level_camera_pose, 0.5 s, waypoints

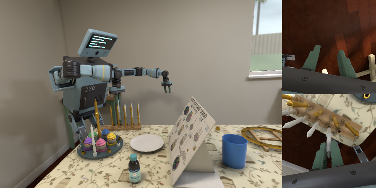R -192 265 1105, 0 100 1, -83 0 -56, 10. L 283 318 1663, 12 99 2, 78 -8 -62, 40. Base. Camera 470, -1 19 98, 100 6 0
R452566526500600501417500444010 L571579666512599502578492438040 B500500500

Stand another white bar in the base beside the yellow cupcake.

R453532522500600501417500444000
